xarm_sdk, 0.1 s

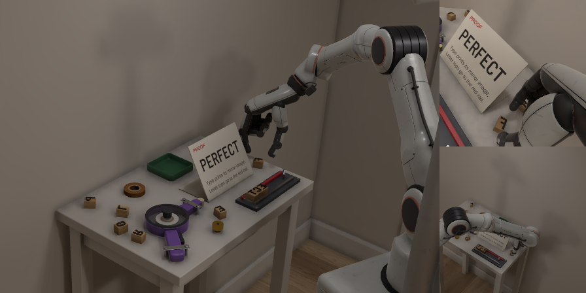R 706 -6 54, -13 12 -98, 65 76 0, 27, tips 22 33 177, 22 101 178, 9 62 105, -14 57 94, -30 55 85. Camera -776 1041 993, 76 -47 -46, -50 -87 6
arm.set_servo_cartesian([705.8, -6.2, 53.7, 179.7, -10.0, 139.7])
arm.set_gripper_position(166)
arm.move_thumb(21.8, 33.4, 177.0)
arm.move_index(21.7, 100.8, 178.3)
arm.move_middle(9.0, 61.7, 105.3)
arm.move_ring(-13.9, 56.7, 93.8)
arm.move_little(-30.2, 55.2, 84.5)

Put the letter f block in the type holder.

arm.set_servo_cartesian([704.5, -2.2, 36.4, 179.7, -9.9, 139.7])
arm.set_gripper_position(72)
arm.move_thumb(21.3, 44.8, 177.0)
arm.move_index(21.7, 88.3, 178.2)
arm.move_middle(8.9, 62.1, 104.7)
arm.move_ring(-14.0, 56.9, 93.6)
arm.move_little(-30.2, 55.6, 84.1)
